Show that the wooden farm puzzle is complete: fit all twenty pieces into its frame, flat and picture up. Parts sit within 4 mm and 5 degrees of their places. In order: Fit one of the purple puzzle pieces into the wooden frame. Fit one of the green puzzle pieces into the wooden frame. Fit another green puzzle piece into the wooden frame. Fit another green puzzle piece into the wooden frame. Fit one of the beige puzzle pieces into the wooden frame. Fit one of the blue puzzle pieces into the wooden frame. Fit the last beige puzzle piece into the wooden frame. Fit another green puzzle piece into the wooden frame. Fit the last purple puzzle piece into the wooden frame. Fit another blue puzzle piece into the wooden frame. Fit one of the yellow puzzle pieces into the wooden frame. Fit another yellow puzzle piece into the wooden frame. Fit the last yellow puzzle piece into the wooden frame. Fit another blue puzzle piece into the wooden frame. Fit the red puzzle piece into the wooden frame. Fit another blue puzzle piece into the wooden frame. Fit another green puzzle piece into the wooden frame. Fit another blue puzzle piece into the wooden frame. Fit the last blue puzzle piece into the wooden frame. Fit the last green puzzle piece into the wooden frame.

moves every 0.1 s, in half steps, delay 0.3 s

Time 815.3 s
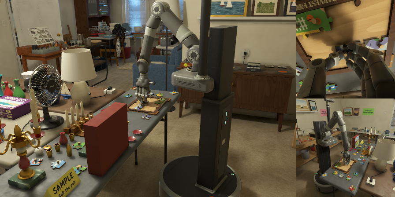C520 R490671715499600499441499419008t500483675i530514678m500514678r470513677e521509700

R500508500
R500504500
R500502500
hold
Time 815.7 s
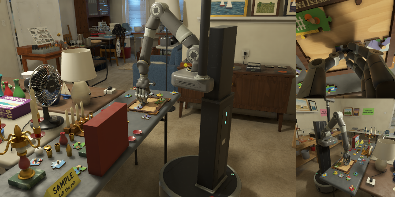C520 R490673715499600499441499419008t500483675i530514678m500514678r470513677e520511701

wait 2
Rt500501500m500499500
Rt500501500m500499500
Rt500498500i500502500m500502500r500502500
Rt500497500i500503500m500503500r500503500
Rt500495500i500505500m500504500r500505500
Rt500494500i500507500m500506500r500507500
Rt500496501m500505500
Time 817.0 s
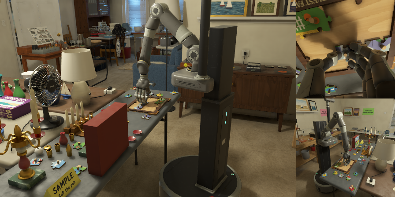C520 R490673715499600499441499419021t500476676i530521678m500521678r470520677e520511701

hold
R500496500
R500490500
R498482499500502500500
R493474498500504500500
R476472494500512500500
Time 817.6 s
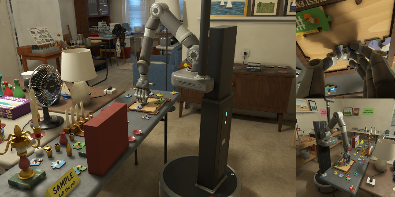C520 R490672715499600499441499419023t500475676i530522678m500522678r470522678e521510701

R452474490499524498500
R428482486499538498500
R404492479500550500500
R393498476500558500500
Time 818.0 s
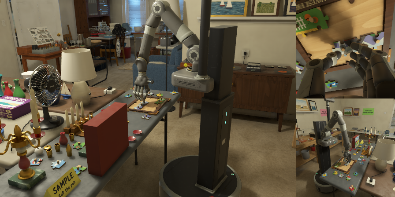C520 R485667714499600499433499426023t500475676i530522678m500522678r470522678e521507696

R386498476500560500500
R384498474502560499500
R386500474502560499500
R393502476500556500500
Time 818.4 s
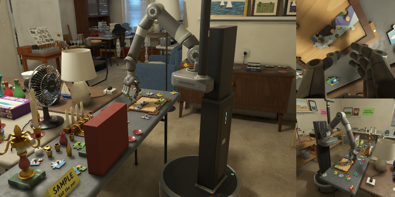C520 R461665709499600499408499461024t500475676i530522678m500522678r470522678e510513686

R406506481500548500500
R430510485501536502500e465546468
R454514489501524502500
R476514496501512502500
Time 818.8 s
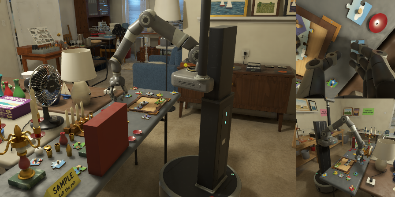C520 R438666704501600500400501503024t500475676i530522678m500522678r470522678e498525675

R492510500
R499506502
R500502500501500502500
hold
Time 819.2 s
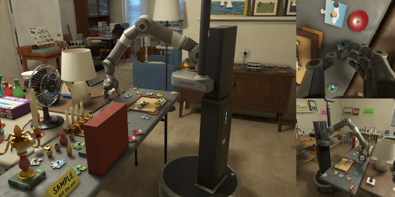C520 R431669702501600500401501514024t500475676i530522678m500522678r470522678e495531672

hold
R502500501
R502504501t500502499m500499499r500499499
R500512500t500504499i500499500m500498499r500498499
R500520500t500501500i500501500m500499500r500499500
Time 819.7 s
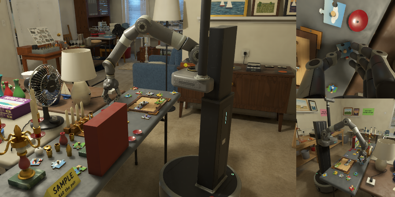C520 R431669702500600500401500514024t500475676i530522678m500522678r470522678e495531672

R500522500t500502499i500499500m500499500r500499500
R501518502t500502501i500498501m500498501r500498501
R501512502t500504500i500492500m500496500r500496500
R500506500i500496500m500496500r500496500
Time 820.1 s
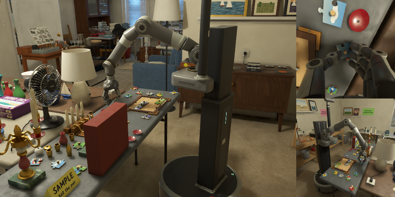C520 R431672702500600500401500514020t500477675i530522678m500521678r470521678e493533673

Rt500504500i500494500m500495500r500495500
Rt500504500i500496500m500495500r500496500
Rt500500501i500499500m500501500r500501500
Rt500503499i500498499m500498499r500499499
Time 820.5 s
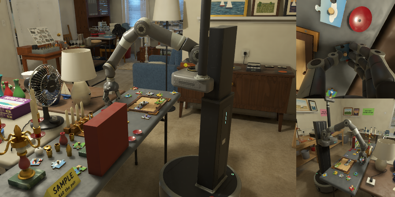C520 R431675703500600500401500514014t500481675i530517678m500518678r470517678e493534673

hold
Rt500504499r500498500
Ri500499500r500498500
hold
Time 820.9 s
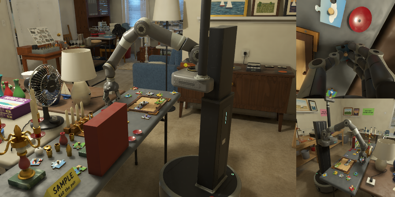C520 R431675702500600500401500514010t500483676i530514678m500516678r470516677e493534673

Rm500497499
Ri500499500
hold
hold
R500492500r500499500
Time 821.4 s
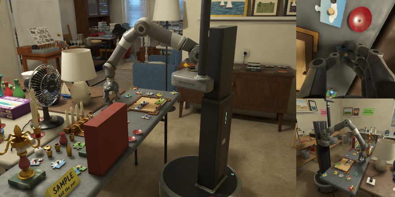C520 R431675702500600500401500514008t500484675i530513677m500516678r470514677e493534673

R502484499
R502472501
R505460503500502500500
R523458509500510500500
R545464515500516500500m500496499
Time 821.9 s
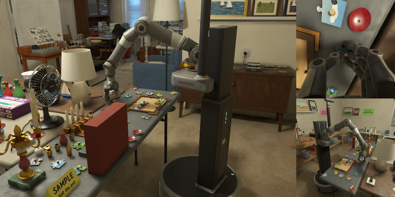C520 R431671702500600500401500514008t500484675i530512677m500516678r470513677e494532673

R569476526500526500500
R592486536499534498500
R608494540499540498500
R612498541500542500500
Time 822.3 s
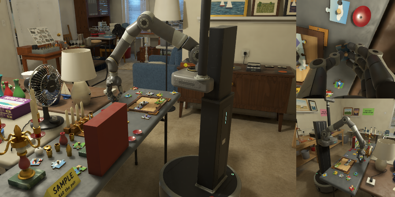C520 R441663706499600501404499527008t500484675i530512677m500516678r470513677e500522673

R609502540500540500500e530468519
R601506538499538498500e524478521
R580514529499530498500e516490523
R557520520499522498500e506500521
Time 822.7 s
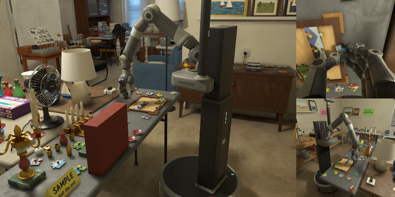C520 R465663715499600501417499555008t500484676i530512677m500516678r470513677e508513677

R532524512499512498500e496510516
R512526505
R502520501
R500512500
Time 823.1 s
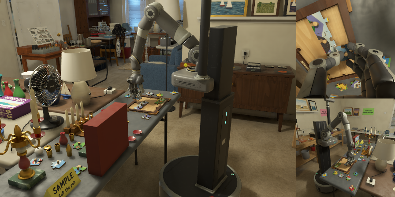C520 R478667720500600500428500569008t500484676i530512677m500516678r470513677e510512682

hold
hold
R500500500
hold
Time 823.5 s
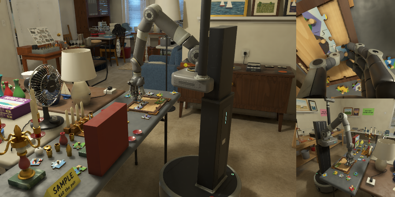C520 R479670720500600500428500569008t500484676i530512677m500516678r470513677e508514683

hold
R500500500502500501500
R500500500503502503500
R500502500
R500504500
R500506500
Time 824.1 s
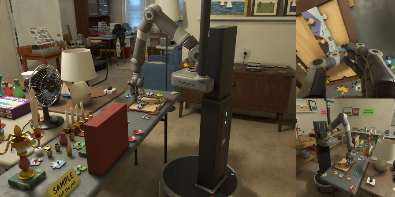C520 R479670720499600501428499569008t500484676i530512677m500516678r470513677e509514683

R500508500
R500508500
R500508500
R500508500
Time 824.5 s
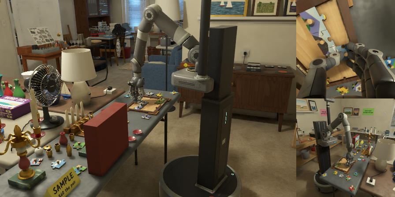C520 R478671720499600501428498570008t500484676i530512677m500516678r470513677e508515684

R500506500
hold
hold
Rm500497499
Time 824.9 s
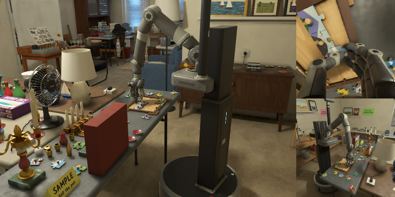C520 R478673720499600501428498570008t500484676i530512677m500515678r470513677e507516685

Rt500501500m500499500
Rt500499500i500501500m500501500r500501500
Rt500498500i500503500m500502500r500503500
Rt500496500i500504500m500504500r500504500
Rt500495500i500505500m500505500r500505500
Rt500493500i500507500m500505500r500507500
Ri500506501r500506501
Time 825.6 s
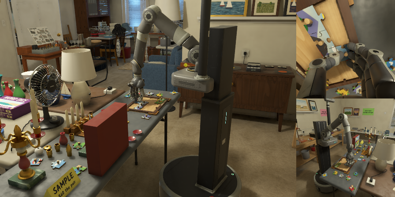C520 R478673720499600501428498570012t500482676i530514677m500517678r470515677e507516685

hold
hold
Ri500502500r500501500
Ri500501500
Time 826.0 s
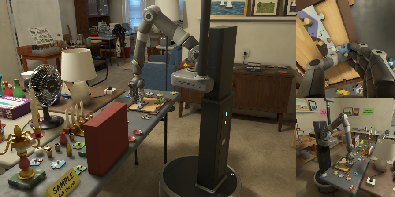C520 R478673720499600501428498570023t500476676i530521678m500522678r470522678e507516685

hold
R500492500
R502484501
R504476509500504500500
R510470522500510500500
R520472546500524500500
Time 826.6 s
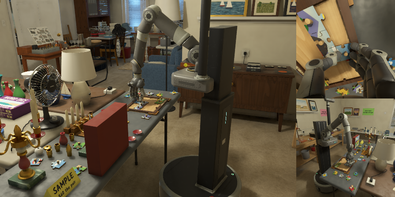C520 R479672720499600501428498570023t500475676i530522678m500522678r470522678e508515684

R529478571500538500500
R540488597498548499500
R549496616498558499500
R551500623500562500500
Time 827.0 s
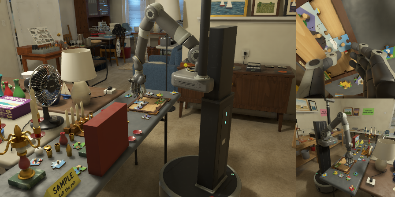C520 R483666730499600502442498581023t500475676i530522678m500522678r470522678e511512686

R551500623500562500500e495536553
R548504612498556501500e493540551
R542508597500548500500e497538550
R531512571500536500500e500532539
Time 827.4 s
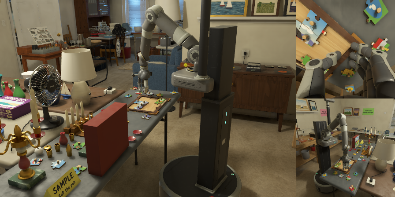C520 R494665757500600501485500599023t500475676i530522678m500522678r470522678e511518698

R519514543501524502500
R507512521
R502508506502502499500
R500504500
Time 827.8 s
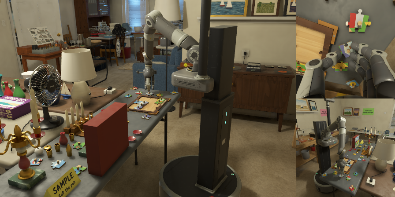C520 R501668773500600499514501599023t500475676i530522678m500522678r470522678e511526707

hold
hold
R498508501t500501500i500499500m500499500r500499500
R498518501t500503499i500498499m500498499
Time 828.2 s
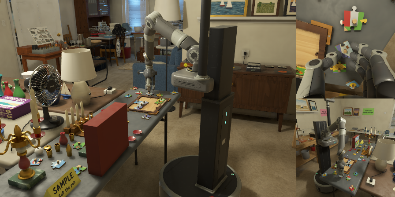C520 R501669774500600500515500599023t500475676i530522678m500522678r470522678e511527708

R498522501t500501500i500499500m500499500r500499500
R501522502t500503499i500498499m500498499r500499499
R501514502t500502500i500498500m500498500r500497500
R500508500t500504500i500496500m500496500r500496500
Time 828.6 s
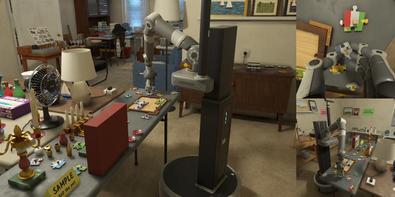C520 R501672774500600500515500599021t500477675i530521678m500521678r470521678e510529709

hold
Rt500504500i500496500m500496500r500496500
Rt500504500i500496500m500496500r500496500
Ri500496500m500496500r500496500
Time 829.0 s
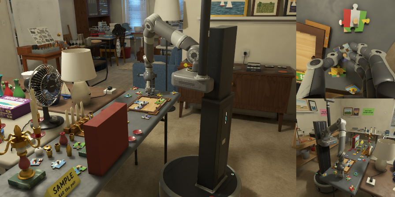C520 R501675774500600500515500599015t500480675i530518678m500518678r470518678e509531710

Rt500500501i500500501m500501500r500500501
Rt500502499i500499499m500499499r500499499
hold
R500494500t500504498i500498499m500497499r500498499
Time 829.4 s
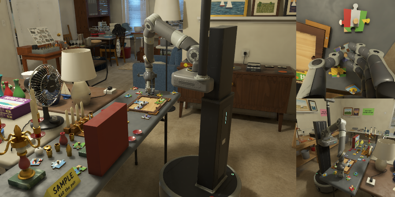C520 R501675774500600500515500599010t500482676i530515678m500516678r470515678e509531710

R500486500t500503499m500498500
R502472499
R501460496500498500500t500502500m500497500
R497458480500490500500
R496464460500480500500
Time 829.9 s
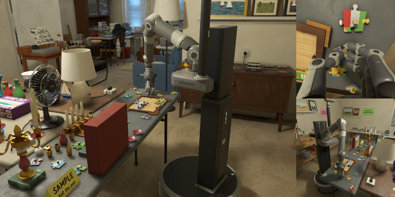C520 R501672774500600500515500599008t500484675i530513677m500516678r470513677e510528709

R491476434500466500500
R490486412499454498500
R489494395499446498500
R487498388498442501500
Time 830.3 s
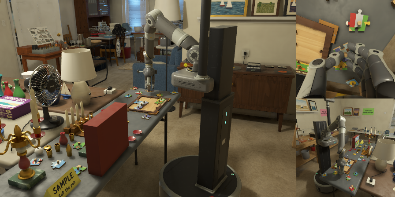C520 R500664767499600501503499600008t500484675i530513677m500516678r470513677e513519702

R488502391498442501500
R489506402499448498500
R490512422499460498500m500496498
R494520446498474501500
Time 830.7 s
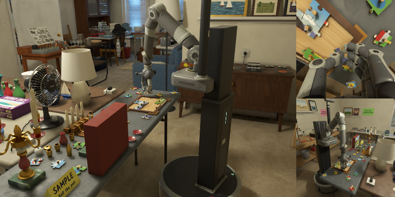C520 R497663744499600500462499592008t500484675i530513677m500516678r470513677e517509693

R497524474498486501500
R500524492m500497499
R497520497
R500512500500500500500
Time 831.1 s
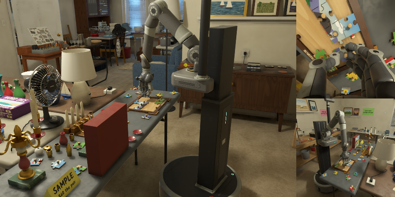C520 R496666729500600500438500578008t500484675i530513677m500515678r470513677e517509691

R502504501
hold
R500500500
hold
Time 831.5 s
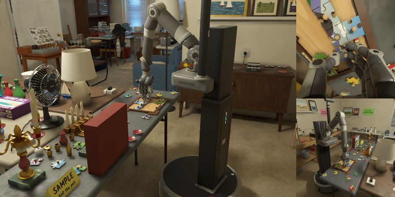C520 R495670728500600500437500578008t500484675i530513677m500515678r470513677e516511693

hold
R499500498505500503500
R499502496509502504500
R499502498507502502500
R500504500
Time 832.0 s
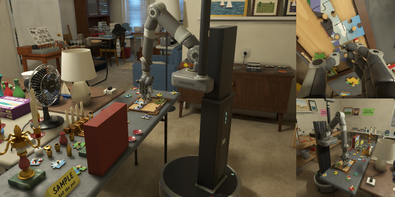C520 R495670728500600501437499578008t500484675i530513677m500515678r470513677e516510693

R500506500
R500506500
R500508500
R500510500
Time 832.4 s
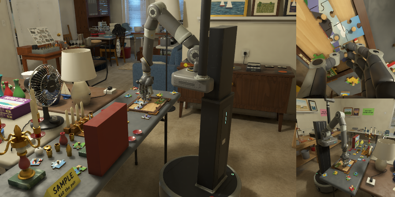C520 R495671728498600505438495578008t500484675i530513677m500515678r470513677e515511692

R500508500
R500506500
hold
hold
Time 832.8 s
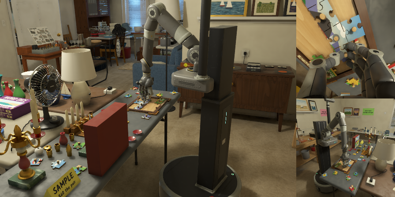C520 R495673728498600505438495578008t500484675i530513677m500515678r470513677e515512693

hold
Rt500501500
Rm500499500
Rt500499500i500501500m500501500r500501500
Rt500498500i500503500m500502500r500503500
Rt500496500i500504500m500504500r500504500
Rt500495500i500505500m500505500r500505500
Rt500494500i500506501m500505500r500506501
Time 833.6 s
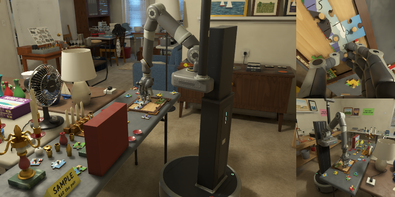C520 R495673728498600505438495578010t500483676i530514677m500516678r470514677e515512694

Rt500493500i500506501r500505501
Rt500494500m500502500r500504501
Rt500495500
hold
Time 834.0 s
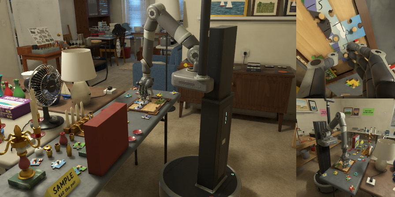C520 R495673728498600505438495578020t500478675i530520678m500521678r470520678e515512694

Rt500498501r500501500
R500498500
R502494499
R500486500t500501500
R498476509500498500500t500502500
